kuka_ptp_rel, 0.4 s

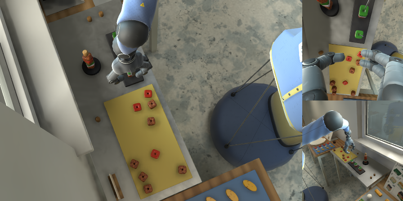R joints 117 30 -118 110 -69 17 -31, 729 -127 154, 1 -1 -100, -95 -31 -1, 40, tips 0 -32 158, 15 30 160, -15 30 160. Torso joints 623. Base. Camera 717 324 1342, -4 -28 -96, -99 15 0

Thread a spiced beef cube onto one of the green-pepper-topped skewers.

PTP_REL {A1 -2.32, A2 -9.03, A3 1.47, A4 -4.66, A5 1.62, A6 0.73, A7 -6.86}
SET_torso({t1 1.4})
